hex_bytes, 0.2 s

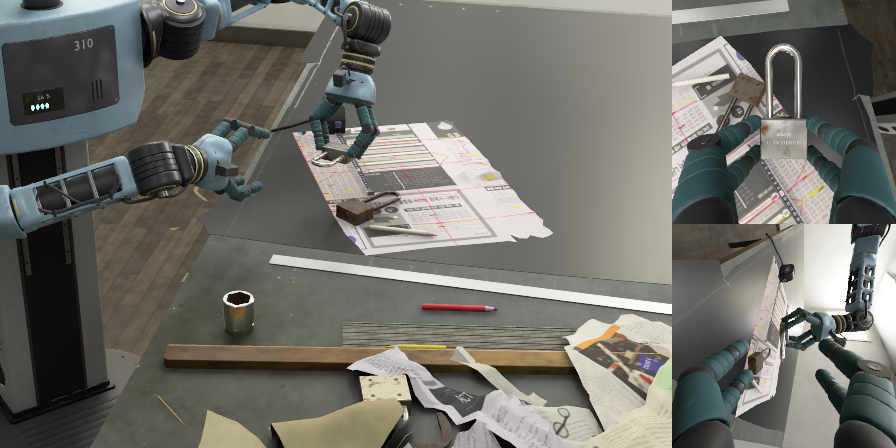R -122 756 1657, 58 26 77, 15 -97 21, 72, tips 19 -44 131, 19 44 131, -19 44 131, -19 -44 131. L 24 798 1800, -19 90 -40, -93 -3 37, 43, tips 19 29 130, 19 -30 131, -19 -30 131, -19 30 131. Camera 889, 1 47 88, 100 -2 0

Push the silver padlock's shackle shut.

8008017DE8008008005A58008008008008008008008008008008008006366777B5901753594BF6800800800800800800800800800800800800
